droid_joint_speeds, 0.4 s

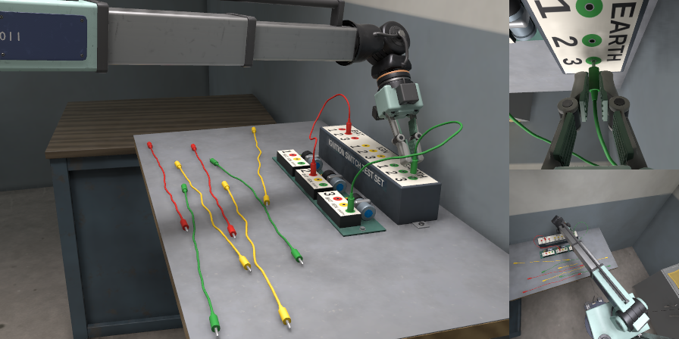R joints -16 84 223 204 -34 -94 107, 899 109 116, 0 -57 -82, 100 0 0, 11. Torso joints 704. Base. Camera 343 -805 478, 25 90 -35, 96 -27 0

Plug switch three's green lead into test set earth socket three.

[0.00, -0.06, 0.005, 0.005, 0.00, 0.05, 0.03, 1.00, 0.000, 0.000, 0.000, 0.000]
